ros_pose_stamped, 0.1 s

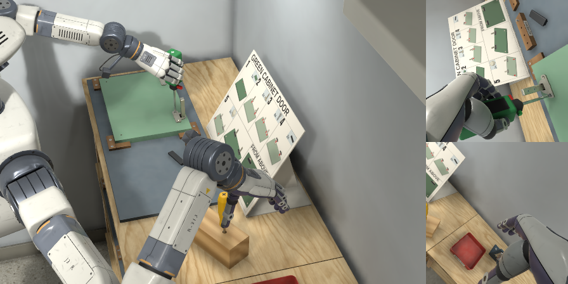R 433 -449 346, 0 0 -100, 100 0 0, 96, tips 15 -12 123, 21 106 124, 4 106 125, -13 107 122, -28 104 102. L 655 321 178, 70 23 -68, -25 96 6, 36, tips 16 -20 124, 20 -72 126, 3 -70 126, -12 -68 121, -29 -67 109. Base. Camera -156 -1297 1328, 40 68 -61, 86 -51 0
right_pose: {position: {x: 0.4329, y: -0.4494, z: 0.3458}, orientation: {x: 0.707, y: 0.707, z: 0.001, w: 0.000}}
right_gripper: {position: 0.0960}
right_thumb: {thumb_x: 0.0149, thumb_y: -0.0120, thumb_z: 0.1231}
right_index: {index_x: 0.0211, index_y: 0.1056, index_z: 0.1242}
right_middle: {middle_x: 0.0039, middle_y: 0.1063, middle_z: 0.1253}
right_ring: {ring_x: -0.0125, ring_y: 0.1067, ring_z: 0.1216}
right_little: {little_x: -0.0282, little_y: 0.1044, little_z: 0.1022}
left_pose: {position: {x: 0.6550, y: 0.3212, z: 0.1780}, orientation: {x: -0.105, y: 0.909, z: 0.080, w: 0.394}}
left_gripper: {position: 0.0359}
left_thumb: {thumb_x: 0.0164, thumb_y: -0.0199, thumb_z: 0.1241}
left_index: {index_x: 0.0198, index_y: -0.0715, index_z: 0.1257}
left_middle: {middle_x: 0.0033, middle_y: -0.0699, middle_z: 0.1259}
left_ring: {ring_x: -0.0118, ring_y: -0.0684, ring_z: 0.1215}
left_little: {little_x: -0.0288, little_y: -0.0667, little_z: 0.1094}
base: {forward: 0.0000, left: 0.0000, turn_left: 0.000}

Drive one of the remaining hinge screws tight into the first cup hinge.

right_pose: {position: {x: 0.4349, y: -0.4484, z: 0.3456}, orientation: {x: 0.707, y: 0.707, z: 0.000, w: 0.000}}
left_pose: {position: {x: 0.6550, y: 0.3230, z: 0.1603}, orientation: {x: -0.104, y: 0.913, z: 0.082, w: 0.386}}
left_gripper: {position: 0.0208}
left_thumb: {thumb_x: 0.0186, thumb_y: -0.0519, thumb_z: 0.1131}
left_index: {index_x: 0.0202, index_y: -0.0540, index_z: 0.1210}
left_middle: {middle_x: 0.0043, middle_y: -0.0624, middle_z: 0.1235}
left_ring: {ring_x: -0.0114, ring_y: -0.0649, ring_z: 0.1205}
left_little: {little_x: -0.0283, little_y: -0.0649, little_z: 0.1089}
base: {forward: 0.0000, left: -0.0001, turn_left: 0.000}
